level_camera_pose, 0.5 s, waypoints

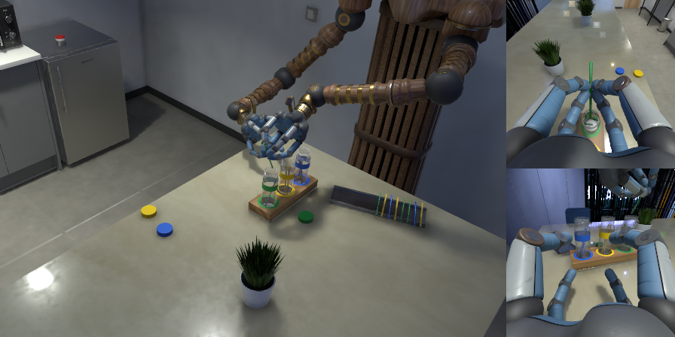R 135 994 1567, 53 0 -85, -60 70 -38, 97, tips 0 -58 179, 59 0 179, 0 58 179, -59 -1 179. L 99 856 1286, -58 41 -71, -73 -64 23, 8, tips 0 15 177, 14 0 177, 1 -13 177, -13 1 177. Base. Camera 1123, 3 58 81, 100 -6 0
R534749642553500415440570462097t500500500i500500500m500500500r500500500 L525714571442541429427436523008t500500500i500500500m500500500r500500500 B500500500

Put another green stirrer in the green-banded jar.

R534749642553500415440570462098t500499499i500501499m500501500 L527726574442540429427435523000t500498499i498502499m498502499r502498499
